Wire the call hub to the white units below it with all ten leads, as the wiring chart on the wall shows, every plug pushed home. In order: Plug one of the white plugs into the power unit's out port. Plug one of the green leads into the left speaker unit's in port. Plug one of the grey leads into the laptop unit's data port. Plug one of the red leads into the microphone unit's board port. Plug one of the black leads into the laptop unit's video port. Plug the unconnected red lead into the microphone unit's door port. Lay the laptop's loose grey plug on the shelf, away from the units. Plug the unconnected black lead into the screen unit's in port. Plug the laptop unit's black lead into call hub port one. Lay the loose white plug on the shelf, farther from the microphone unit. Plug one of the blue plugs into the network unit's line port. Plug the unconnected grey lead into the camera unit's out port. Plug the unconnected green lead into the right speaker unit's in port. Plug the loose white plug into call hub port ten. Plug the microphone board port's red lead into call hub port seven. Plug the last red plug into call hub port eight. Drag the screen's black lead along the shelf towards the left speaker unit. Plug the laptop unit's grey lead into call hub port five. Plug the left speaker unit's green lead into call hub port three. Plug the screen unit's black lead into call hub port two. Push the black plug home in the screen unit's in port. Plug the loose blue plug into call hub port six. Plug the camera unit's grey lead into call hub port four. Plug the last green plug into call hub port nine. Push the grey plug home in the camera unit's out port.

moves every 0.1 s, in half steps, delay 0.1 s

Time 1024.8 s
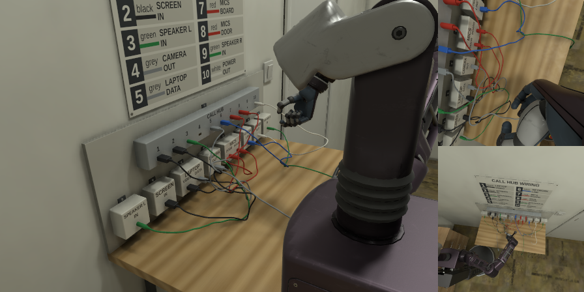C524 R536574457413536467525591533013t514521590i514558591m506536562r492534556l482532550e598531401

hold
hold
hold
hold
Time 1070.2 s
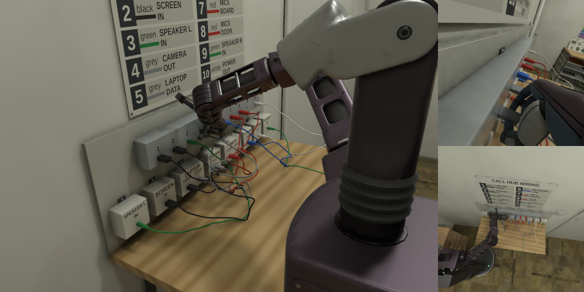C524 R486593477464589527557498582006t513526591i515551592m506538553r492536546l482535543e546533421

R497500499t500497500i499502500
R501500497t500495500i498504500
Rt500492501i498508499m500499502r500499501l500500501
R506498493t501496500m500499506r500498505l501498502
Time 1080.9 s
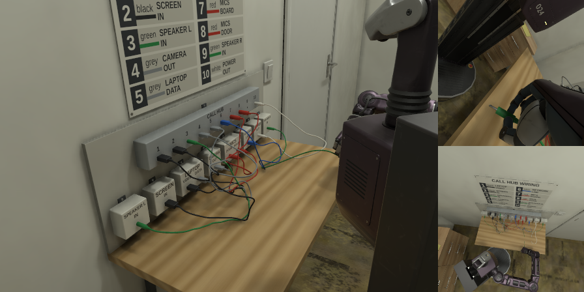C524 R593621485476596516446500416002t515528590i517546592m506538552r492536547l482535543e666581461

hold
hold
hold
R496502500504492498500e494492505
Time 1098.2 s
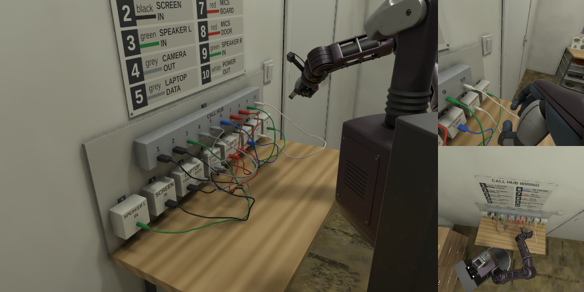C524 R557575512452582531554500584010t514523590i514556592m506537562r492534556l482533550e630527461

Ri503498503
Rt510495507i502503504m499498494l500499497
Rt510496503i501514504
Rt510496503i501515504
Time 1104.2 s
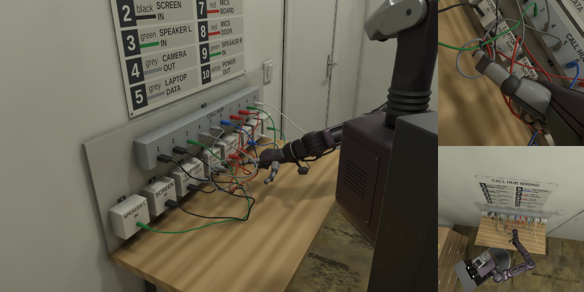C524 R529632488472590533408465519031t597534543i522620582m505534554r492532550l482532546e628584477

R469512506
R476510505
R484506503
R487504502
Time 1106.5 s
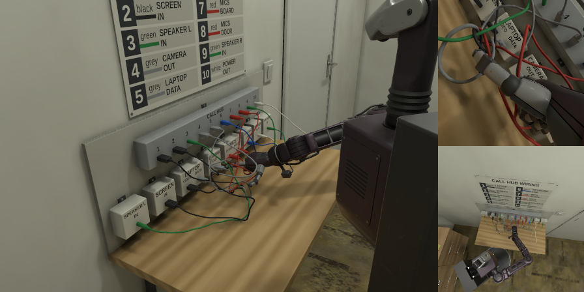C524 R519636491472590533408465518030t597534543i522620582m505534554r492532550l482532546e617587477

Ri500502498
R489500501i500504496
R487500502i499505495
R497502499500500500500i499504494
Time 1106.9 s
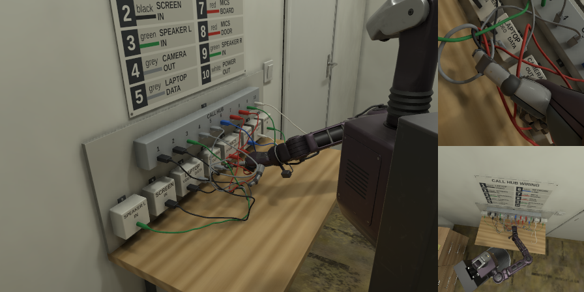C524 R518635491471590533408464518031t597534543i523620582m505534554r492532550l482532546e617587477

R497502499499500498500
Ri500505493
Ri501505493
Ri501504493
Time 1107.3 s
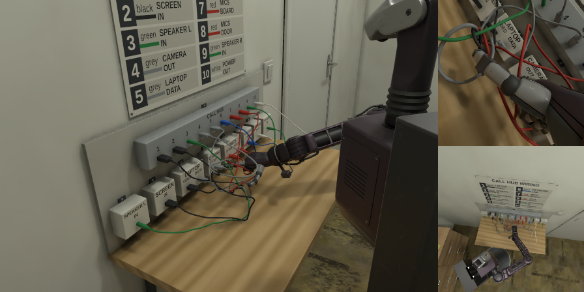C524 R518636491471590533408464518032t597534543i522623579m505534554r492532550l482532546e617588477

Ri502504493
Ri501500499
R503502496501500497500i500495506
R507502497i499494508
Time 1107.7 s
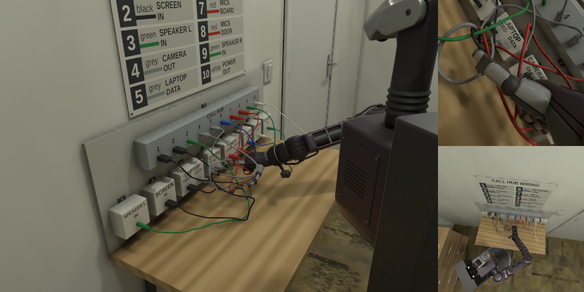C524 R518636491471590533408464518034t597534543i524627572m505534554r492532550l482532546e617587477

R508506498i498494508
R504510498i499496506
R499512498i499499502
R499510498i500501500
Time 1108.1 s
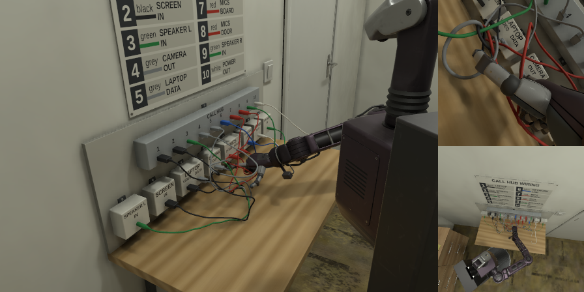C524 R519637491472590533408465518030t597534543i522620582m505534554r492532550l482532546e618588477

R499506498
hold
hold
Ri500500499
hold
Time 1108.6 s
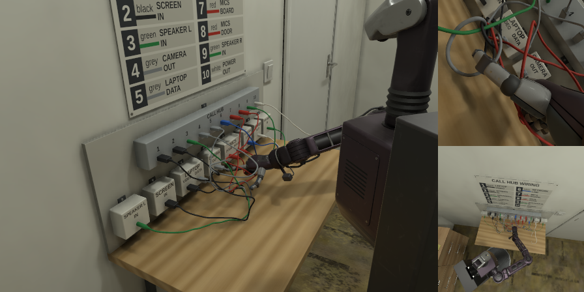C524 R519639491472590533408465518031t597534543i522621582m505534554r492532550l482532546e618589477

Ri500501498
Ri501503496
R499496498
R503494496
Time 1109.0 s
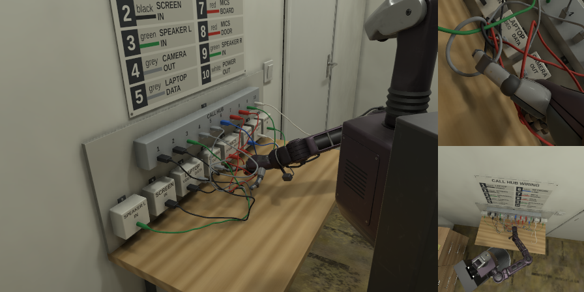C524 R519639491472590533408465518030t597534543i522620583m505534554r492532550l482532546e618589477

R502490495
R499488494
R497488495
R496494497
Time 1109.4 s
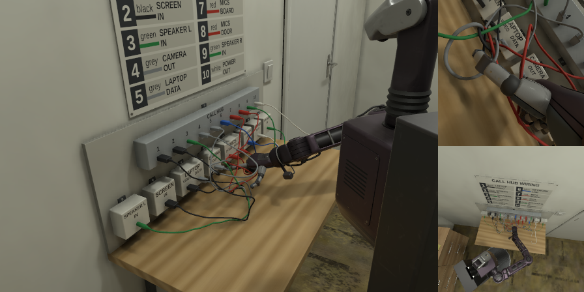C524 R520637490472590533408465518031t597534543i523620582m505534554r492532550l482532546e618588477

R496498500
R494502501
R494502501
R496504500
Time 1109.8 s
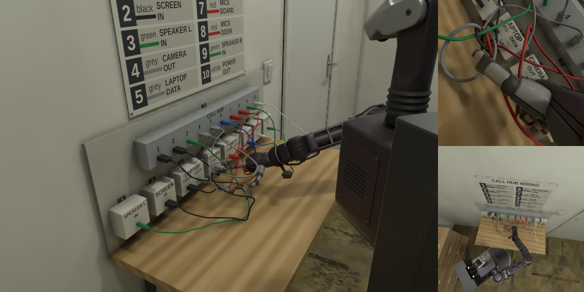C524 R519636491472590533408465518031t597534543i523621582m505534554r492532550l482532546e618587477

R496502500
R494502501
R494502501i500505493
R492504502
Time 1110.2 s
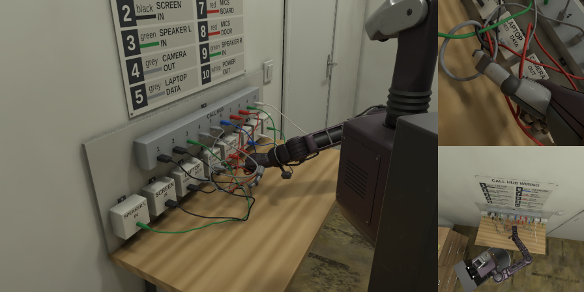C524 R519637491472590533408465518031t597534543i523621582m505534554r492532550l482532546e617588477

R490504502i499505493
R488502503i498504493
R496502500500500500500i498504493
R495498498499502498500i498504493
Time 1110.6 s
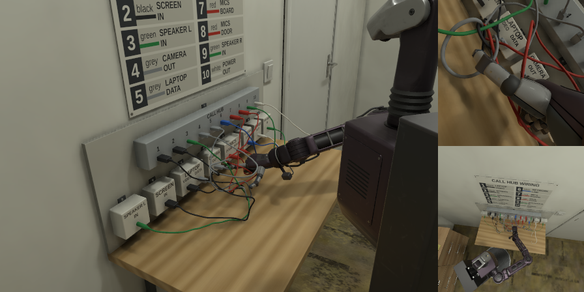C524 R519638491471590533408464517032t597534543i523623578m505534554r492532550l482532546e617589477

hold
Ri501504493
Ri503504493
Ri504504493
Ri505504493
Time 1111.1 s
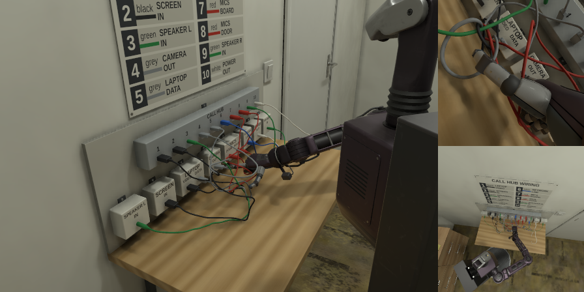C524 R519637491471590533408464518032t597534543i522624578m505534554r492532550l482532546e617589477

R496496495i505504493
R503496492i505504493
R504496489i504504493
Ri502503494
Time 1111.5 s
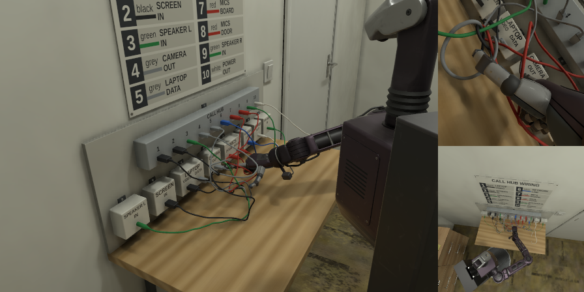C524 R519637491471590533408464518033t597534543i526626574m505534554r492532550l482532546e618589477

R503498496i498501498
Ri496499501
Ri497497504
Ri499497504
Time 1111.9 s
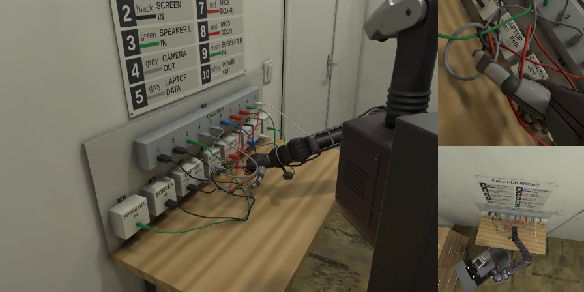C524 R520637490472590533408465518033t597534543i523625576m505534554r492532550l482532546e619588477

hold
R503498496
R516490492
R536480487
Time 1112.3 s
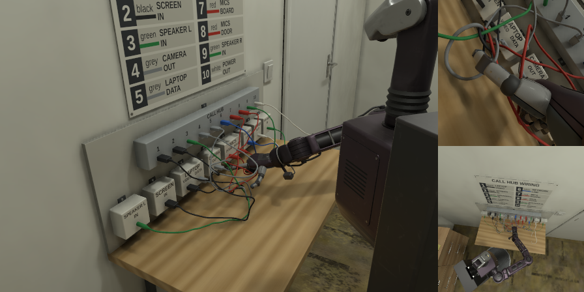C524 R520637490472590533408465518031t597534543i523620582m505534554r492532550l482532546e619588477

R557470480
R569466474499500498500
R576466473496502491500
R574468474491506486500
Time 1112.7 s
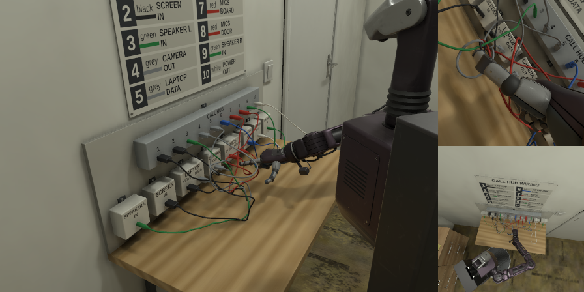C524 R532631486472590533408465518031t597534543i523620582m505534554r492532550l482532546e629585477

R571464477486512485500
R563456483483520488500
R548442493483528497500
R531432501484532508500
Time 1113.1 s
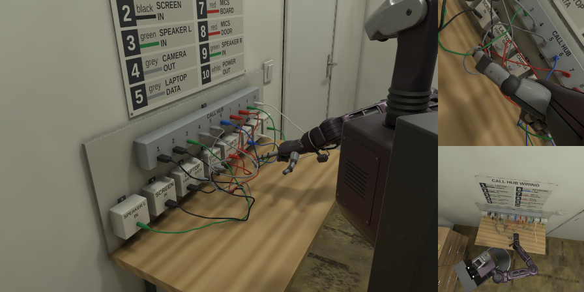C524 R545624483482594528407474528031t597534543i523620582m505534554r492532550l482532546e640574475

R522426505486532513500
R520424506489532514500e523462489
R520424506489534514500
R520426504489534514500
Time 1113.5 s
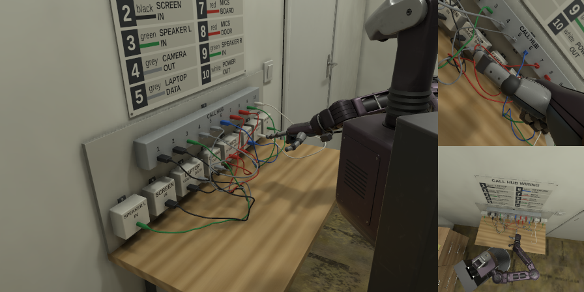C524 R552608484480595522420471553031t597534543i523620582m505534554r492532550l482532546e646568473

R520428506490532516500i500502498
R520430506492530515500
R517440503493526512500i500501499
R512454501493520508500i500499501
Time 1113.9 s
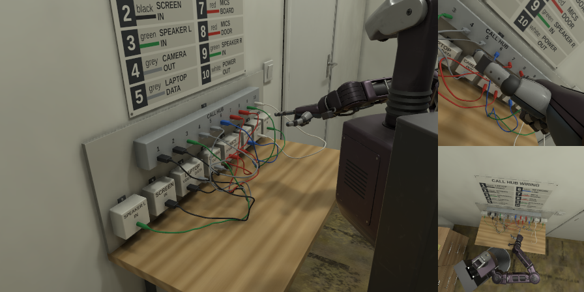C524 R556594485474594521437467571031t597534543i523622580m505534554r492532550l482532546e649561470

R504476500495512504500
hold
R497500499
hold
hold
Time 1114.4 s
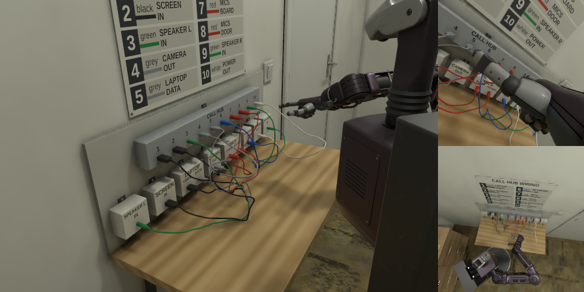C524 R557590485473594520444467576031t597534543i523621581m505534554r492532550l482532546e650558469

Rt500498503i499498502
Rt494484523i498491510m500498512r500498504l501499501
Rt477471541i497482516m500511536r500498523l502496514
Rt454466548i496475518m499540548r497525549l500507535
Rt431473537i497479513m499549535r497550547l495537542
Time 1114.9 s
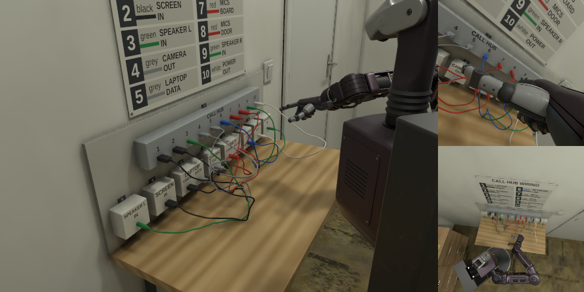C524 R557590485473594520444468576038t594524558i521615587m504532562r492530553l483531547e650558469

Rt440484518i498487506m499539513r498558524l494559523
Rt464493505m499522501l496546503
Ri500498501m500512500r500516497l497521495
Rt494499500m500506500r500505499l499507497
